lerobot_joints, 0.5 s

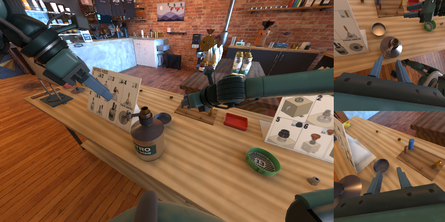R joints 125 54 -121 129 -127 51 76, 503 -161 213, 75 22 -62, 28 -96 -1, 40. L joints 86 41 -44 111 -80 101 11, 417 120 324, 21 -46 -86, -87 -48 4, 36. Torso joints 380. Base. Head -8 37. Camera 115 -12 472, 79 -11 -60, -14 -99 0
{"right_j1.pos": 124.7, "right_j2.pos": 54.0, "right_j3.pos": -121.4, "right_j4.pos": 128.7, "right_j5.pos": -126.9, "right_j6.pos": 51.2, "right_j7.pos": 75.9, "right_grip.pos": 37, "left_j1.pos": 85.5, "left_j2.pos": 41.2, "left_j3.pos": -43.6, "left_j4.pos": 110.9, "left_j5.pos": -79.8, "left_j6.pos": 101.2, "left_j7.pos": 11.4, "left_grip.pos": 33, "t1.pos": 380.4, "forward.pos": 0.0, "left.pos": 0.0, "turn_left.pos": 0.0, "pan.pos": -7.9, "tilt.pos": 37.2}

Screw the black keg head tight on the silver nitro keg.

{"right_j1.pos": 116.4, "right_j2.pos": 60.9, "right_j3.pos": -123.4, "right_j4.pos": 116.7, "right_j5.pos": -133.8, "right_j6.pos": 49.0, "right_j7.pos": 74.2, "right_grip.pos": 37, "left_j1.pos": 103.3, "left_j2.pos": 27.1, "left_j3.pos": -71.1, "left_j4.pos": 96.1, "left_j5.pos": -76.5, "left_j6.pos": 101.9, "left_j7.pos": 18.7, "left_grip.pos": 33, "t1.pos": 379.6, "forward.pos": 0.0, "left.pos": 0.2, "turn_left.pos": 0.0, "pan.pos": -7.9, "tilt.pos": 37.2}
